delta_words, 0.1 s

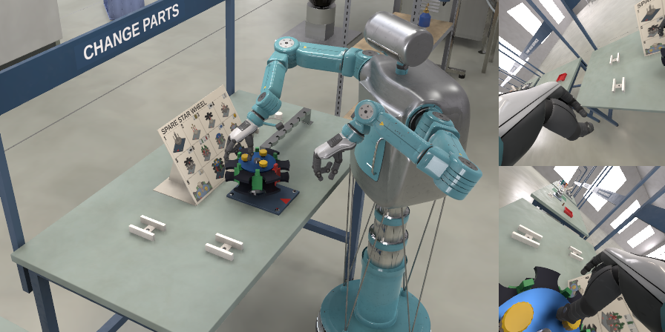R -32 1179 1890, -15 98 -10, -83 -18 -52, 54, tips 21 -4 124, 15 86 125, 6 44 74. L 226 1001 1515, 0 100 0, 97 0 26, 6, tips 15 -32 124, 16 -62 125, 6 -44 74. Base. Camera 1348, 1 54 84, 100 -1 0

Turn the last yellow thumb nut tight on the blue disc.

R left 11 down 1 away 4 ccw 2 close 12t499513501i500501500m500500500 L left 1 away 1 tipaway 0 open 1t500500500i500500500m500500499 B500500500
